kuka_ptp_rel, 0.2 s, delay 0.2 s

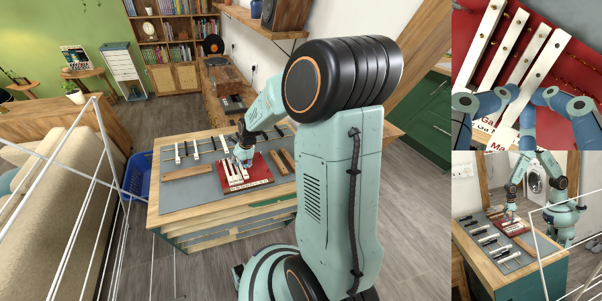R joints 0 25 116 3 30 87, 458 7 80, 8 3 -100, 1 -100 -3, 12, tips 0 -17 147, 9 7 146, -11 8 145. Torso joints 317. Base. Head -14 49. Camera 44 191 687, 64 -16 -75, -25 -97 0

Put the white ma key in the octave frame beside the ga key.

PTP_REL {A1 0.26, A2 0.76, A3 0.94, A4 1.05, A5 -2.49, A6 -1.33}
GRIP(0.1)
